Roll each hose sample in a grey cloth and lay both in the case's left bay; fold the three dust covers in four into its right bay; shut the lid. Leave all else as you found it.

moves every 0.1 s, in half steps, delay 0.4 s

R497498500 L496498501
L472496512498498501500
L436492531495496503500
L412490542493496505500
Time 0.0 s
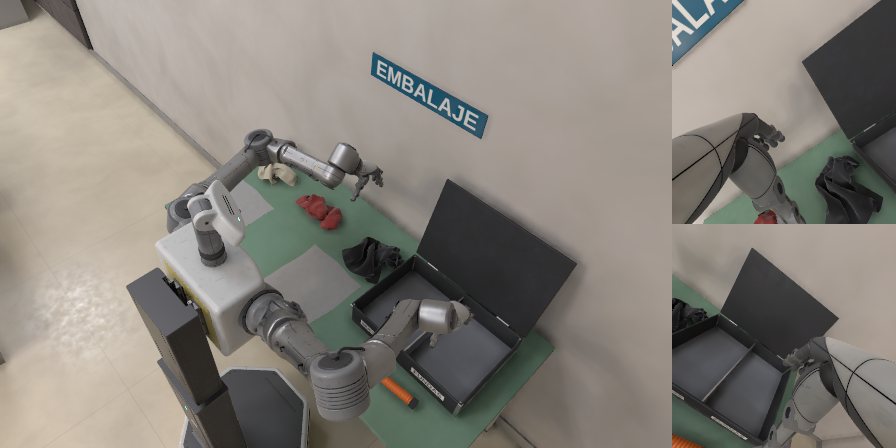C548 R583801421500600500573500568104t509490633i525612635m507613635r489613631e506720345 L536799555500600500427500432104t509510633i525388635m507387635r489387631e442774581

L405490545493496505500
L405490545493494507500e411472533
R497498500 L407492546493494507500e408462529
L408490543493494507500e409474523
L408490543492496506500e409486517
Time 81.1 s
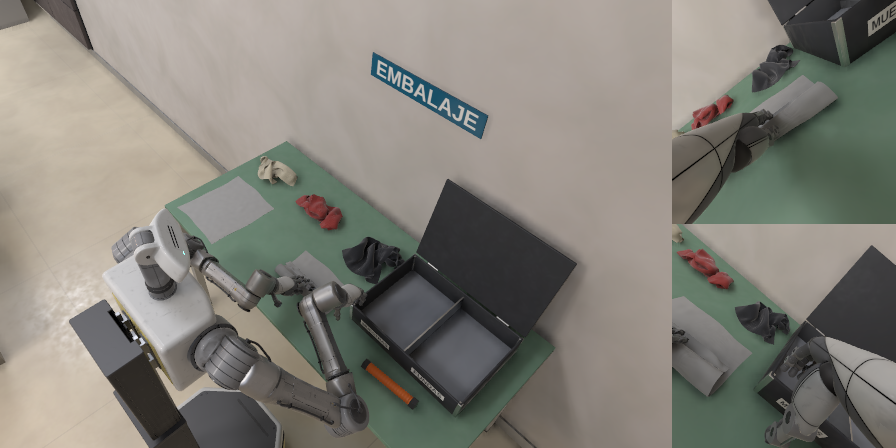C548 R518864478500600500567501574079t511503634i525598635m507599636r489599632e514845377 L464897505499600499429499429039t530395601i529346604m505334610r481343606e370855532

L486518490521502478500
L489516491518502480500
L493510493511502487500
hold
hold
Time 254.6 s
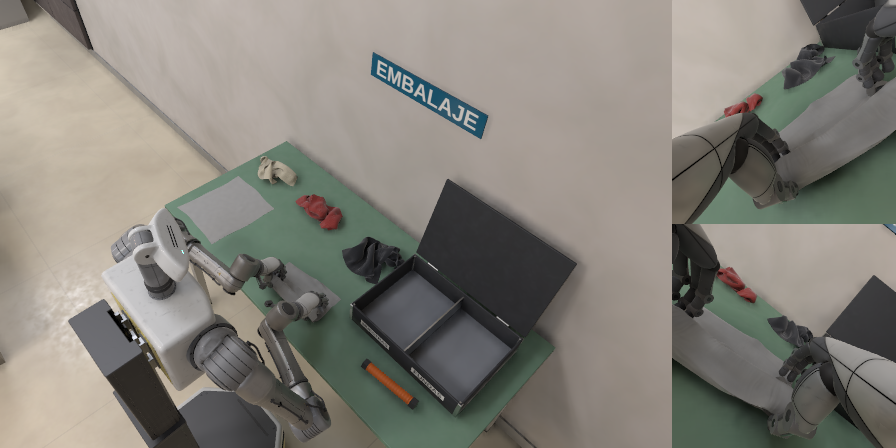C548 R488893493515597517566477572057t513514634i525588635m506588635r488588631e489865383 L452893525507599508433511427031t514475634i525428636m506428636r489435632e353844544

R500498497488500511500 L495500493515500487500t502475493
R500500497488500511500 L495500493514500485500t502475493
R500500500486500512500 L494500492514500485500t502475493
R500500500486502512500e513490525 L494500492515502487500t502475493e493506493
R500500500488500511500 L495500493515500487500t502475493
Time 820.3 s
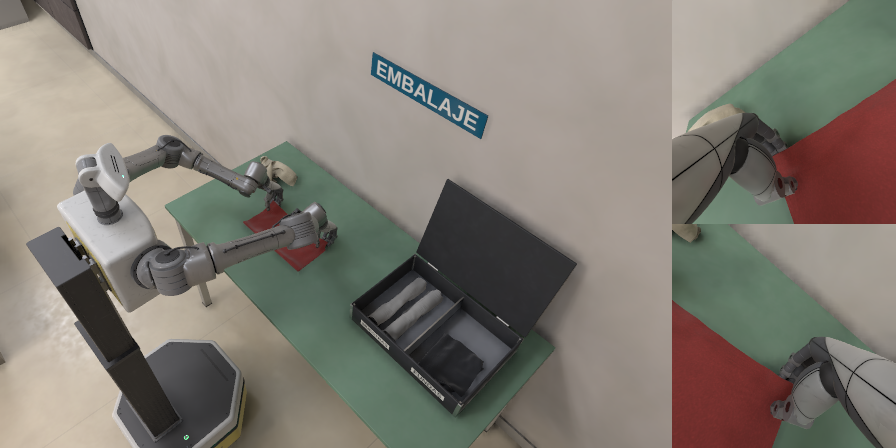C548 R496893575483597482567525570023t515531634i525570635m507570635r489571632e478784495 L441894626483597482434475429021t515468634i525431635m507431635r489430631e346810618

R509482509507500495500t500498500i500502500m500502500r500502500 L509482509507500495500t500502500i500497500m500498500r500498500
R504464502509500491500t499496500i500504500m500504500r500504500 L503462505509500491500t499504500i500495500m500496500r500496500
R500448497512500489500 L500446500510500490500i500496500m500496500r500496500
R498442497512500489500 L498442497512500489500e483478514
R494442492510500490500 L495442493512500489500t500502500i500499500m500498500r500498500
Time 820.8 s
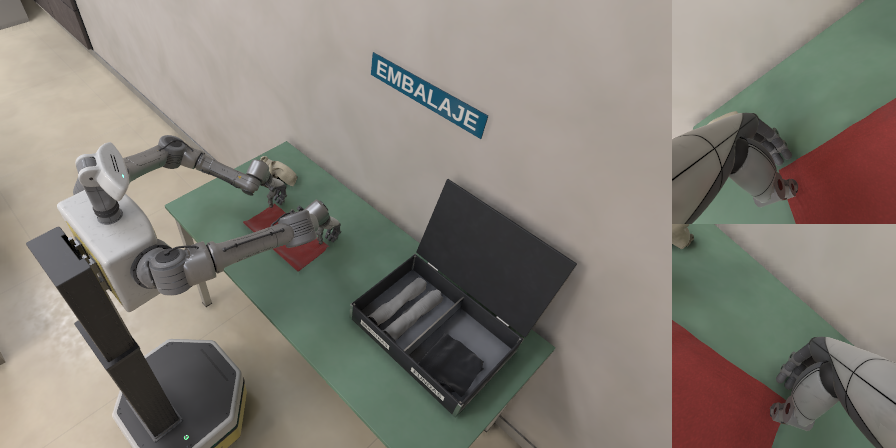C548 R500891579486598486567520571030t515528634i525574635m507574635r489574632e477784496 L445892630486598485433480429030t515472634i525426635m507426635r489426631e348810617

R484440484509500491500t500498500i500501500m500501500r500501500e517466468 L487440485509500491500i500499500
R479438478509500491500 L479438481507500493500
R477436477510500493500 L475438478507500493500t500501500
R481450479507500495500 L481450479505500494500
R491476487 L492474489
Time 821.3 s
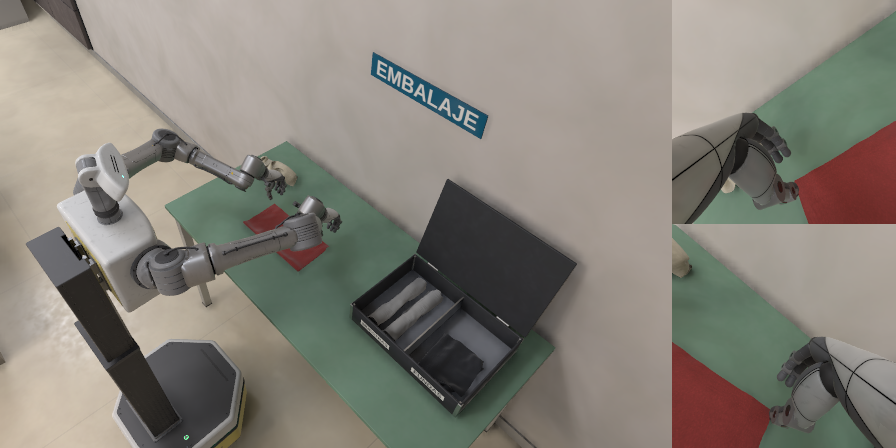C548 R499876578496600495569506573038t514524634i525578635m507578635r489578632e482775486 L444876630496600496432494427038t514476634i525422635m507422635r489421631e341804622

R498494497 L498494497
hold
hold
hold
hold
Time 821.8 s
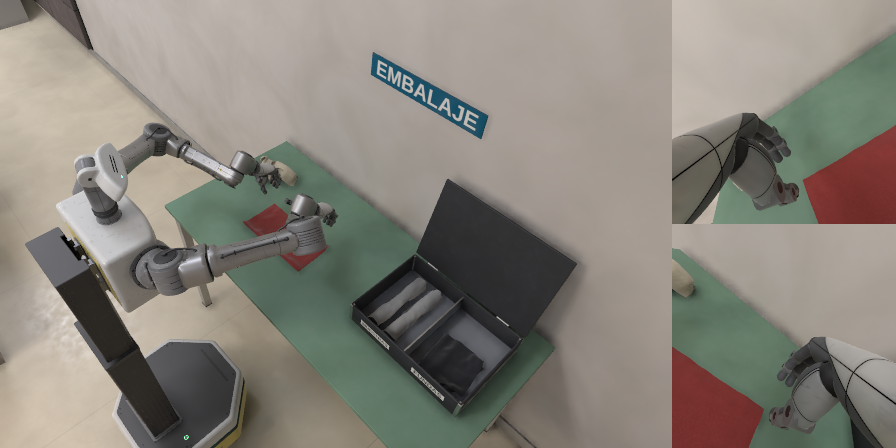C548 R496866575500600500569499573040t514523634i525578636m507578635r489579632e485770479 L441866626500600500432500427039t514477634i525422635m507422635r489421631e336801624

hold
R498498497 L499498498
hold
hold
R489500505500486500500i500501500m500501500r500501500e497500510 L497500482503516500500t500501500i500499500m500499500r500499500
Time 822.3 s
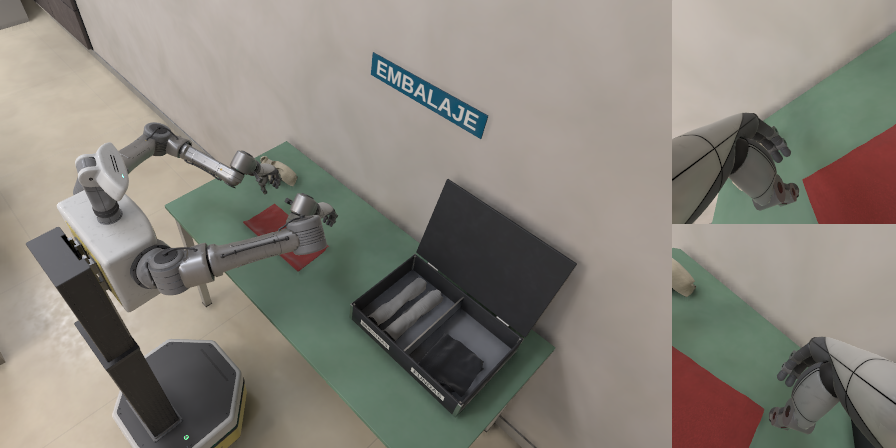C548 R496866575500600500569500573040t514523634i525578636m507578635r489579632e485770479 L441866626500600500432500427039t514477634i525422635m507422635r489421631e336801624

R482504513500472500500t500499500e494498516 L496502466503530500500
R479504515499466498500 L493504463500534500500
R479504515499466498500 L495506465500536500500e491492504
R479504515502466499500 L496506463503536500500e495488503
R479506515500466500500 L496504463500534500500
R480506514500468500500 L496504463500534500500
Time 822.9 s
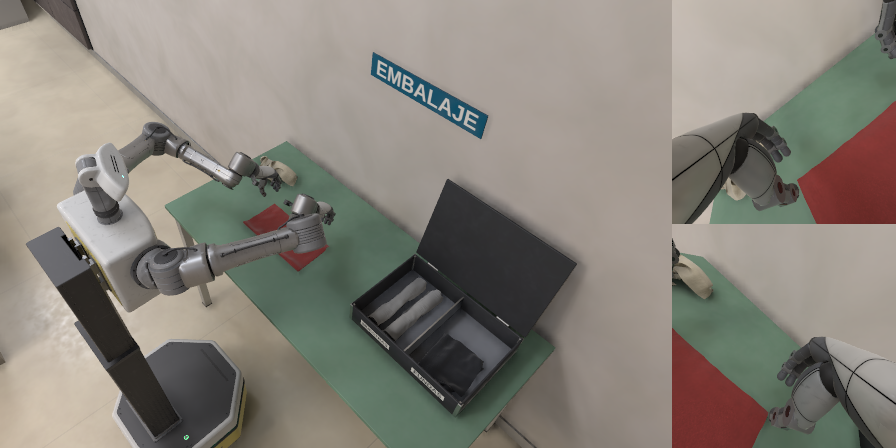C548 R493867577501600500555500583041t514522634i525579636m507579636r489580632e484769480 L441867621500600501420500440041t514478634i525421635m507421635r488420631e333800625

R479504515500468500500 L496504466500534500500
R479504515500466500500 L496504463501536502500
R479504515500466500500 L495504462501536502500
R478506513500468500500 L495504462500534500500
R479504515500468500500 L496504463500534500500
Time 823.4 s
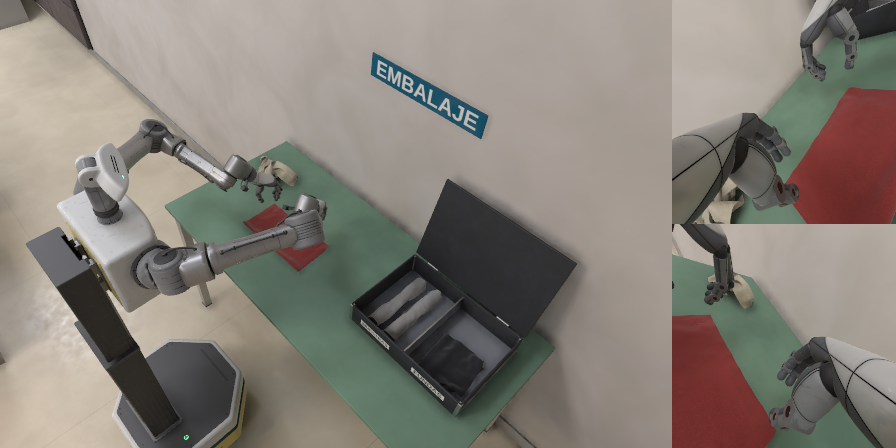C548 R487869582501600499526500597041t514522634i525579636m507579636r489580632e483769484 L440869612500600502405501470041t514478634i525421635m507421635r488420631e331798626

R479504515500468500500 L496504463500534500500
R477506516502468499500 L496506463502534499500
R476512515502466499500 L501512463502534499500e528478498
R476516515500466500500 L508518460500534500500e540478494
R474520516500468500500 L510520459501534502500
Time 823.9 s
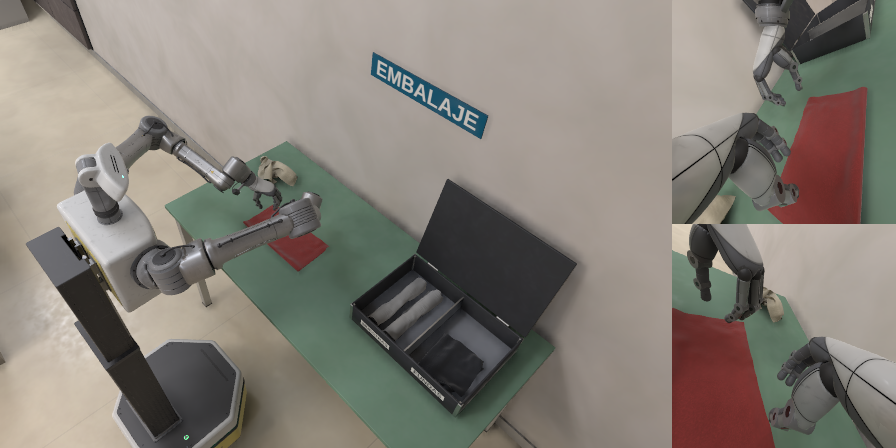C548 R482871587502600500494500600041t514522634i525579636m507579636r489580632e478765493 L439871602500600504400500504041t514478634i525421635m507421635r488420631e332794626

R473522517500468500500 L508522460503534500500
R474522516500466500500e473536538 L510520459502534499500
R474520516502466499500e479546532 L509520457500534500500
R473522514502468499500e481550528 L510520459500534500500
R474520516500468500500 L510520459502534499500
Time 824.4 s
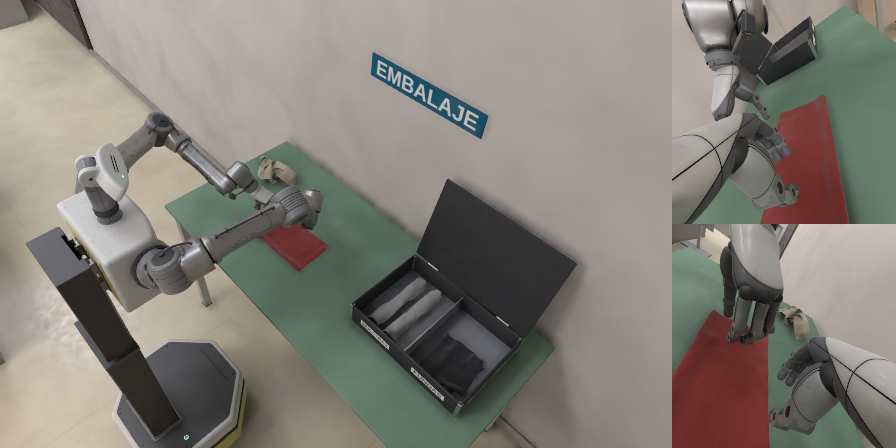C548 R475876592502600501463500593041t514522634i525579636m507579636r489580632e471767505 L441876591502600505407500536041t514478634i525421635m507421635r488420631e341789625

R473520517500466500500e474564528 L510520459502534499500
R474522516502470499500e479574519 L507524461503532500500e573464468
R485534506500482500500e481572508 L503532476502520499500e543506474
R493546497e487576502 L499544488e517538486
R495552496503500500500e489582495 L497550495e508548494
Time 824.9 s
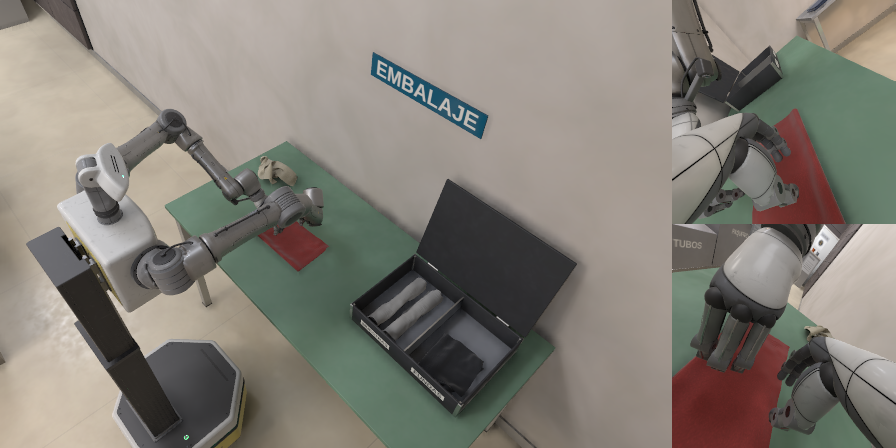C548 R468882598502600502435500576041t514522634i525579636m507579636r489580632e466779513 L444883581505600505424500565041t514478634i525421635m507421635r488420631e357781619

R498548497e485576496 L495548496e507544493
R498528497 L495528496e507526493
L497508495
R499496496500500500500
hold
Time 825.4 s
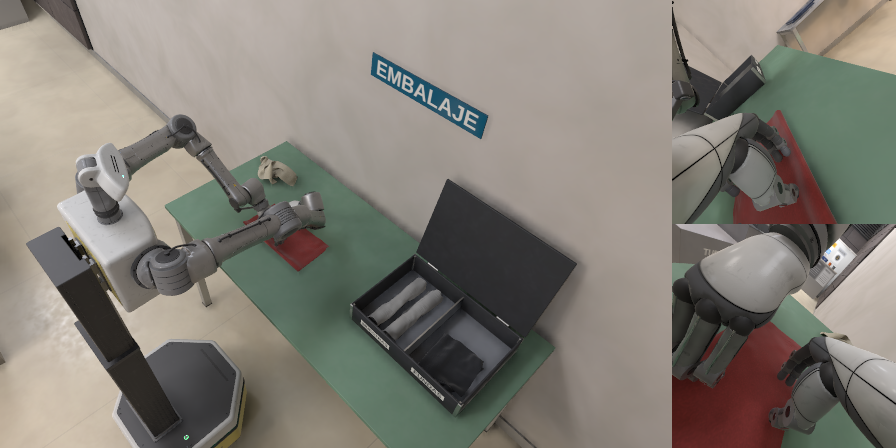C548 R466895599502600503429499571041t514522634i525579636m507579636r489580632e463796512 L445895578505600505430500571041t514478634i525421635m507421635r488420631e362787616

hold
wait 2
R498498497
hold
hold
R499500496 L497500495
